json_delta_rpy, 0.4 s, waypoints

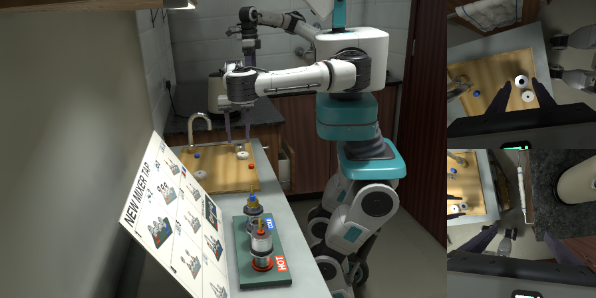R 400 -241 1070, 0 0 -100, 0 -100 0, 128. L 422 48 903, 0 0 -100, -99 -16 0, 57. Base. Camera 188 1274 1367, 22 -90 -37, -98 -20 -9

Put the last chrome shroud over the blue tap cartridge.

{"left": {"position": {"x": -0.8, "y": 0.4, "z": -33.9}, "rotation": {"roll": 0.0, "pitch": -0.1, "yaw": 0.0}}, "base": {"forward": -0.2, "left": 0.0, "turn_left": 0.0}}
